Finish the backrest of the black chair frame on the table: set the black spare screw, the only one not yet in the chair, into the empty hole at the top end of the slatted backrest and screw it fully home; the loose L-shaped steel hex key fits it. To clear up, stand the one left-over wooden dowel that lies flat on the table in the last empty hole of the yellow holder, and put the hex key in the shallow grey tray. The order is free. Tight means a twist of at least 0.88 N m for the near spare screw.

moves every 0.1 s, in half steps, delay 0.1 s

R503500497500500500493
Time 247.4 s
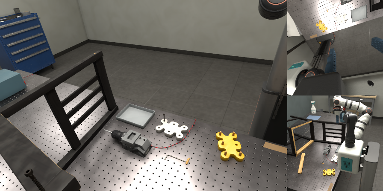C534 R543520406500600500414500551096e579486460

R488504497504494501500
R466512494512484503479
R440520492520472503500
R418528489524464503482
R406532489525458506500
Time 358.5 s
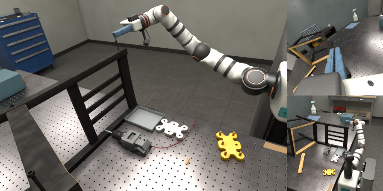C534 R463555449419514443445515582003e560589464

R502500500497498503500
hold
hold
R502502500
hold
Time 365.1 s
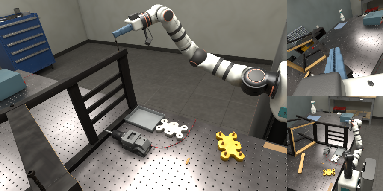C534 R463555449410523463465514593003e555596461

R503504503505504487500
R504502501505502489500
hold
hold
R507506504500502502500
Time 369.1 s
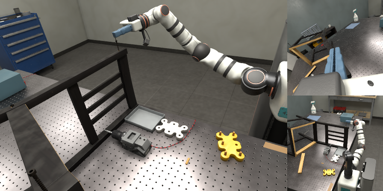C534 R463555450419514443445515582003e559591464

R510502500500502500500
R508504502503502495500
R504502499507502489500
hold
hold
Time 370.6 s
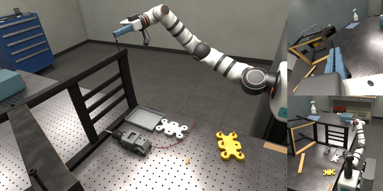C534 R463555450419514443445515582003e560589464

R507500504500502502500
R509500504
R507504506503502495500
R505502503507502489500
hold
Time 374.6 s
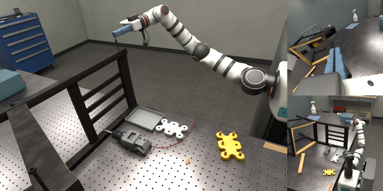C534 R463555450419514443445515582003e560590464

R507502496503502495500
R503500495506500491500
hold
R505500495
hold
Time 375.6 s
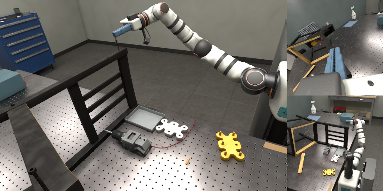C534 R463555450418519445447515584003e562585464

R506494493494494509500
hold
hold
R507496489
hold
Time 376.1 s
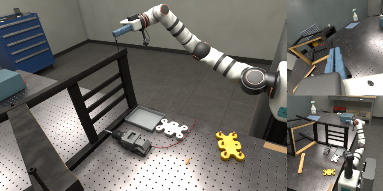C534 R463555450419515443445515582003e560589464

R507498489497500503500
R509498490500502502500
R506502491503500497500
R502500490504500493500
R504498491504500493500
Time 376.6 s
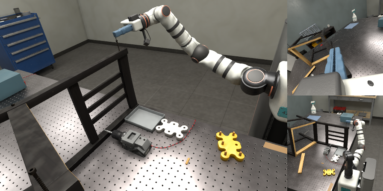C534 R463555450418515444446514583003e560590464

hold
R506498491502500499500
hold
hold
R506494493
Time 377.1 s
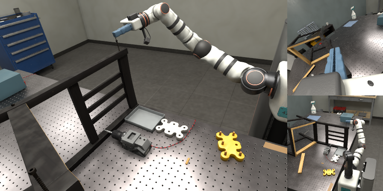C534 R463555450418519445447514584003e561586464

R506494493500502500500
R506496493503520495500
R506494493509538490500
R502494490509550490500
R504494491507558496500
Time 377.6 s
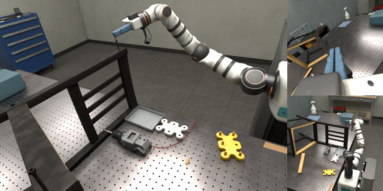C534 R463555450411526464466513593003e557592462

R504498491504548501500
R499502496
R498504501500506500500
hold
hold
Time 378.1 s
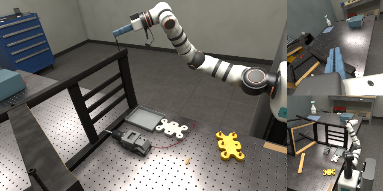C534 R463554449404527490492511599003e553597459

hold
hold
hold
R500498498
hold
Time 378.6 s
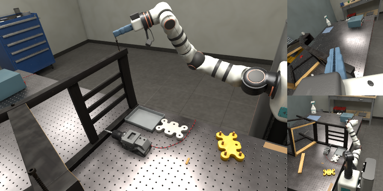C534 R463554449404527490492511599003e553596459

hold
hold
R500502498
R502504499
R504504499500502500500
R504504499500504498500
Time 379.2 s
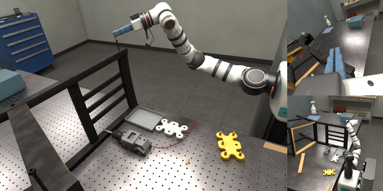C534 R463554449404527490492511599003e553597458

R502508499502504490500
R500506498502502484500
hold
R503504497
hold
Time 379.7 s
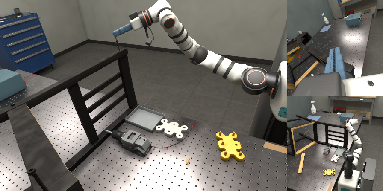C534 R463554449405532492495511599003e556591461

hold
R500500498
R500498498500506498500
R500498498503526503500
R501498496506544508500
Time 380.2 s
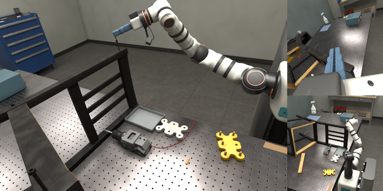C534 R463554450406533494497511599003e557590461

R499498494505534505500
hold
R502498500
hold
hold
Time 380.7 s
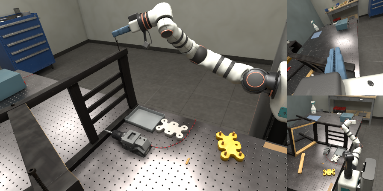C534 R463554449406530515519508598003e555590459

hold
R502502499
R502504499
R504504499502502500500
R504504499500504498500
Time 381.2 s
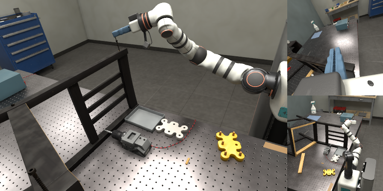C534 R463554449406529516519507598003e554591458

R502506499498504491500
R500506498499504485500
hold
R503504497499500494500
hold
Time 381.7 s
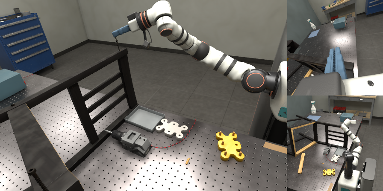C534 R463554449408534518522507597003e557585458

R502504499499500498500
hold
hold
R502500499
R502498500500496500500
R502498500497470505500
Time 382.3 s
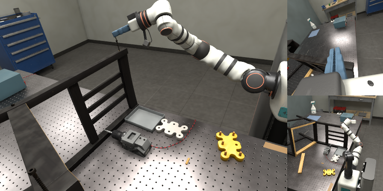C534 R463554450408535517521507597003e558584458

R502498500493444511500
R500498500491432510500
R501498496491432510500
R507498497490440516500
R506500499487446522500
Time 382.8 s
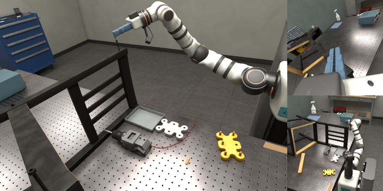C534 R463554450410526464467513593003e558591462

R506500501487460520500
R506498501494482509500
hold
hold
hold
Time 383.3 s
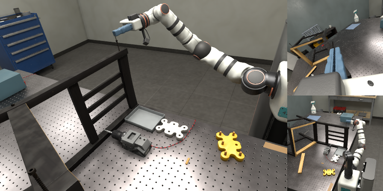C534 R464554450419513443444515582003e561588464

R500502498500500500500
hold
R503502497
R503504497
R505506497500502500500
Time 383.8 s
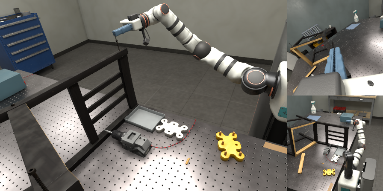C534 R463554451419513443444515582003e561588464

hold
R503508497504502493500
R501506496509502488500
R501506494509502490500
hold
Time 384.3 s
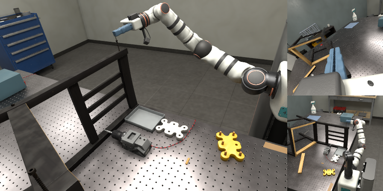C534 R463554450418518445447514584003e562585464

hold
R503500495
R504498493500500500500
R503498495497498505500
R503498495492494508500
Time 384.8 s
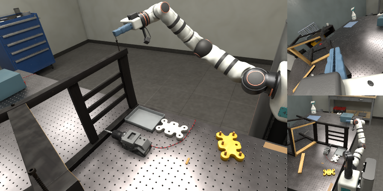C534 R464554450418516445446514583003e561586464

hold
hold
hold
hold
R503502497500500502500
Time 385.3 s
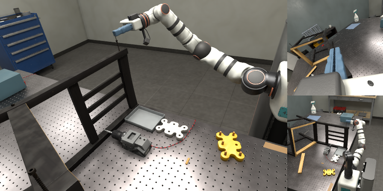C534 R464554450419513443444515582003e561588464

hold
R503504497
R505504497
R507504497502502499500
R504506499503504495500
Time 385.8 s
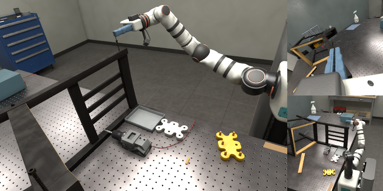C534 R464554450419512443445514582003e559591464

R502508499507502489500
R503506497509502488500
R503504497
hold
hold
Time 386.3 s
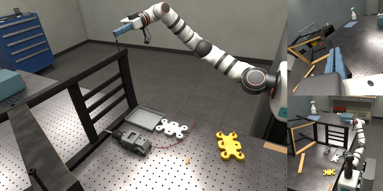C534 R464554450418518445447514584003e562585464

R500502500500498498500
R498500501500498500500
R498500501497498505500
R500500498494496509500
R503498497494496507500
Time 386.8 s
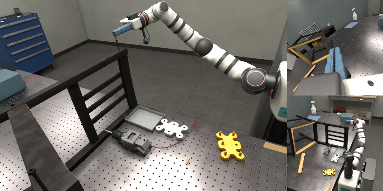C534 R463554451419514443445515582003e562585464

hold
R503500495
hold
hold
hold
hold
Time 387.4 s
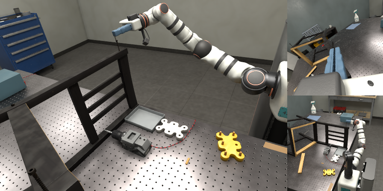C534 R463554450420513442444515581003e561586464

hold
R505500497
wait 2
R503502495
R503504495
R505504497502502500500
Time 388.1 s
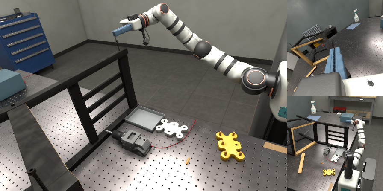C534 R463554450420513442444515581003e561587464

R505504497502504499500
R503508497504504493500
R503506497507502489500
R503504495507500489500
hold
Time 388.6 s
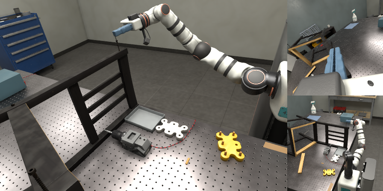C534 R463554450418517445447515583003e562584464

hold
hold
R506500493502500500500
R506498491500500500500
R506498493495498505500
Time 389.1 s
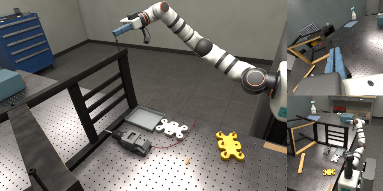C534 R463554450418518445447514584003e562584464

R504498493494494509500
R501500494496494507500
hold
hold
R503502497
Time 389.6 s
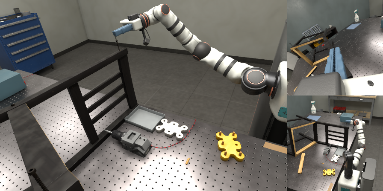C534 R464554449420513442444515581003e561588464

R503504497500502500500
R504504499
R506504499500502498500
R504506499506504493500
R501506496509502488500
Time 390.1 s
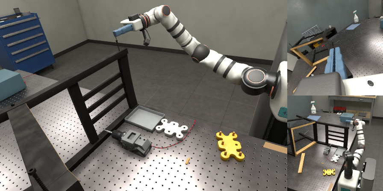C534 R464554450419512443445515582003e559591464

R501504496
R503504497503502495500
hold
hold
R504500501
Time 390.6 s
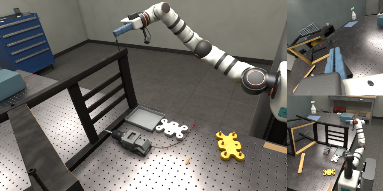C534 R464554449418518445447515584003e561586464

R503498503500498500500
R503500503497498505500
R504500501494496509500
R501500496494496507500
hold
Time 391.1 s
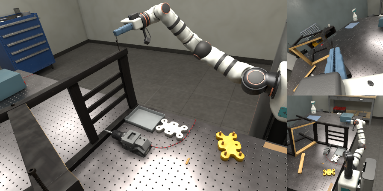C534 R464554451419514443445515582003e561588464

R503498495
hold
hold
R502504499
R503506497
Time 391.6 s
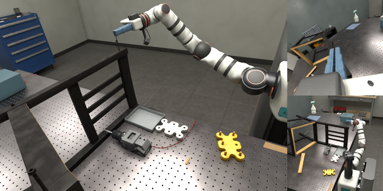C534 R464554450419513443444515582003e561589464

R505504497
R505504497502502499500
R502508499506504493500
R503506497507502487500
R503504495507502489500
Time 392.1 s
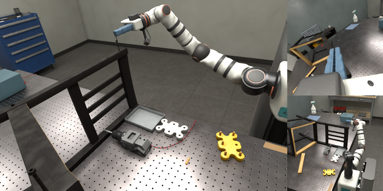C534 R464554451418514444446515583003e560590464

hold
hold
R503500497
R503498497500498500500
R503500497497496505500
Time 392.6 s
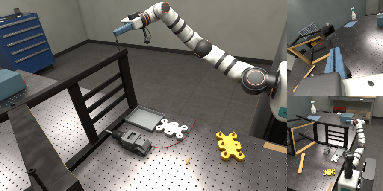C534 R464554450419519445447515584003e562585464

R503500497493496511500
hold
R501498494498498501500
hold
hold
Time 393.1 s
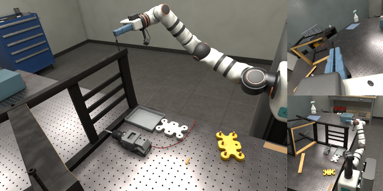C534 R464554450419513442444515582003e561588464

R503504497
R503506497
R505504497502502500500
R507504497502504499500
R504508499504502493500
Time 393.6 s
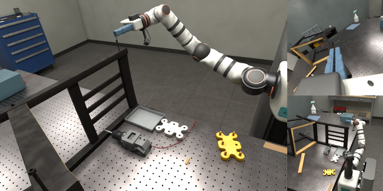C534 R464554450419513443445515582003e560591464

R501506496507502489500
R501504494507502489500
hold
hold
R505504497
